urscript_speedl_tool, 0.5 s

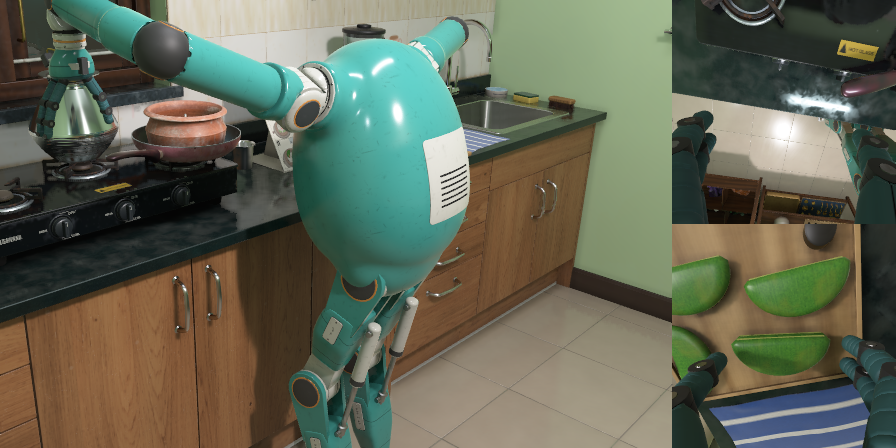R 302 606 2440, 0 100 -1, -61 1 79, 109, tips 0 -64 146, 12 62 147, -12 62 147. L -501 363 1463, 0 100 0, 59 0 81, 126, tips 0 75 145, 12 -74 147, -12 -74 147. Base. Camera 661, 1 36 93, 100 -3 0

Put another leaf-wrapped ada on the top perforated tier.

speedl(in_tool([0.000, -0.005, 0.041, 0.00, 0.00, 0.00]), a=5) # right
rq_move(35) # right
set_thumb([0.000, 0.000, 0.000]) # right
set_index([0.000, 0.000, 0.000]) # right
set_middle([0.000, 0.000, 0.000]) # right
speedl(in_tool([0.000, 0.000, 0.000, 0.00, 0.00, 0.00]), a=5) # left
rq_move(0) # left
set_thumb([0.000, 0.000, 0.000]) # left
set_index([0.000, 0.000, 0.000]) # left
set_middle([0.000, 0.000, 0.000]) # left
set_base([0.000, 0.000, 0.000])
